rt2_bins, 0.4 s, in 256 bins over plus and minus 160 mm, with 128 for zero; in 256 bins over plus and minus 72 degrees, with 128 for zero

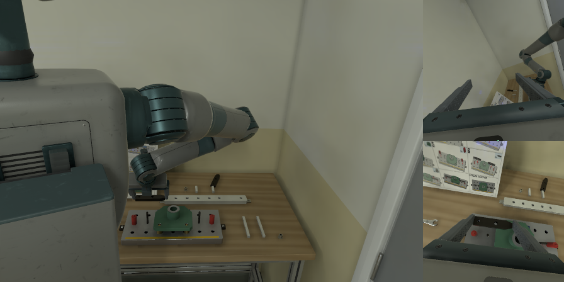R 457 -326 133, 55 -22 -81, -37 -93 -1, 111. L 597 49 616, 4 -100 -7, -94 -1 -35, 128. Base. Camera -497 -53 805, 80 -44 -41, -46 -89 6

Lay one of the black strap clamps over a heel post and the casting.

0 118 143 109 128 128 127 54 128 129 128 128 128 128 0 128 128 128
